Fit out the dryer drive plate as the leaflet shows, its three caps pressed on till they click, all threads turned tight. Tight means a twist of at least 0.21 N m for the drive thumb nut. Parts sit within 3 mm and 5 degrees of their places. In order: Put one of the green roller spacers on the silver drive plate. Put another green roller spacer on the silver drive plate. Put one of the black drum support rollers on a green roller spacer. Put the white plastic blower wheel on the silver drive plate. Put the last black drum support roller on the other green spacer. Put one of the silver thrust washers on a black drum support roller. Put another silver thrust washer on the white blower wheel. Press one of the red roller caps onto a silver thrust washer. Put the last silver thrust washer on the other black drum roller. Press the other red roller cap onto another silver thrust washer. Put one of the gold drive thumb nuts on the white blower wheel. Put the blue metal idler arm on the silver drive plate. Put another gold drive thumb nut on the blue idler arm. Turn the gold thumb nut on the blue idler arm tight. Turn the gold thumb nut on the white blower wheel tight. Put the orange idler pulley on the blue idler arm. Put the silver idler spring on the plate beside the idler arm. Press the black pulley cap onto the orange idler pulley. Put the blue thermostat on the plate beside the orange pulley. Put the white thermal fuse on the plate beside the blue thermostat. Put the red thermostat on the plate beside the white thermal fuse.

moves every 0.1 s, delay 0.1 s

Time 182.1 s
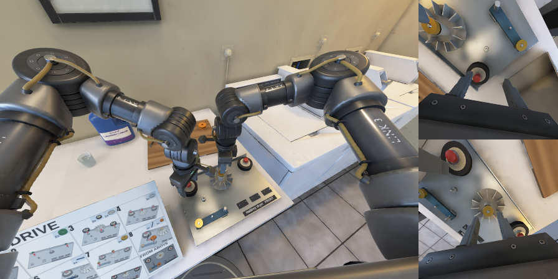C543 R512623339500600500503500600039e569531335 L477625320500600500459500409067e423528321

L452492544500453500500
L450492542500455501500
L448492539501461501500
L447491537501469501500
L445491534501481500500e473495488
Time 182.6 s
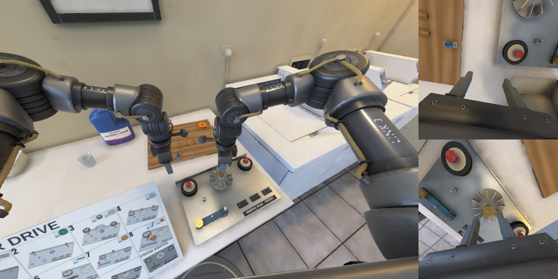C543 R512623339500600500503500600039e569531335 L454621342500600499535499406067e403529317

L445491533500491500500
L444490531
L443490529
L443490527
L447491524
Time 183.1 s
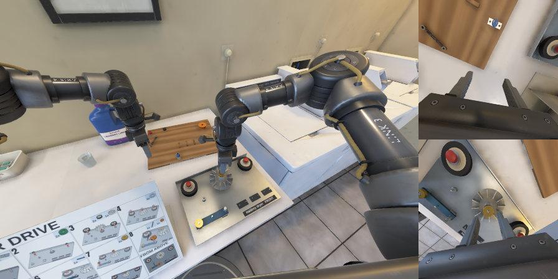C543 R512623339500600500503500600039e569531335 L426616358500600499551499414067e392527311

L458492519
L470494513
L485497507
hold
L500500500
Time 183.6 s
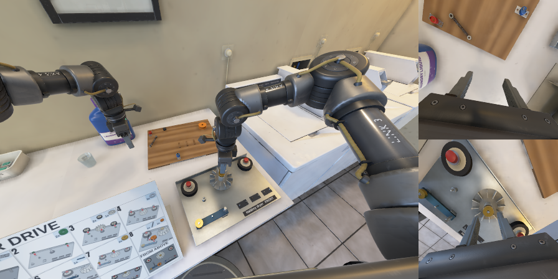C543 R512623339500600500503500600039e569531335 L407613366500600499551499414067e389526310

hold
hold
B501500497
B502500489
B504500476
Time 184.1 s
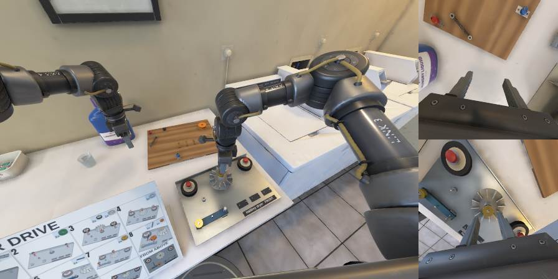C543 R512623339500600500503500600039e569531335 L407613366500600499551500414067e389526310

R502500500 L502500501 B506500462
L503499502 B509500450
R503500501500501500500 L504499502 B510499441
B512499433
R501500500 B513499427
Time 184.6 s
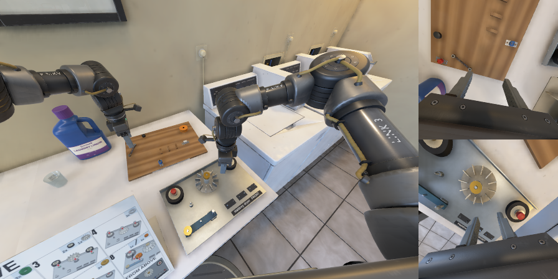C543 R513623338500600500504500600039e566531336 L407613366500600499551499414067e387526306

B514499423
L501500500 B514499420
B514499420
B514499422
R501500499 B513499428
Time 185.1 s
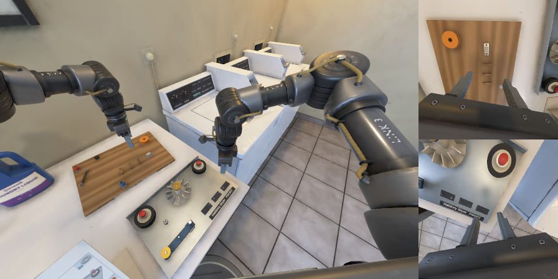C543 R513623338500600500504500600039e566531336 L408613366500600499551499414067e387526306

B512499435
B510499442
L499500499 B508499453
R499499499 L498500498 B506500465
B504500478
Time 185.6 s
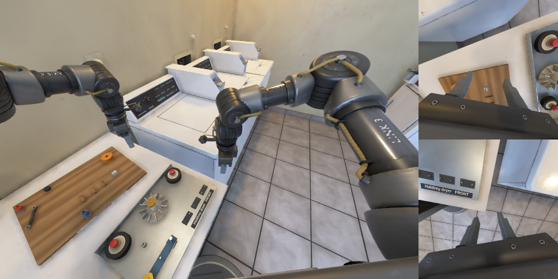C543 R513623338500600500504500600039e569531335 L407613366500600499551499414067e390526310

R498499500 B502500490
R497499499 L497499498
hold
hold
hold
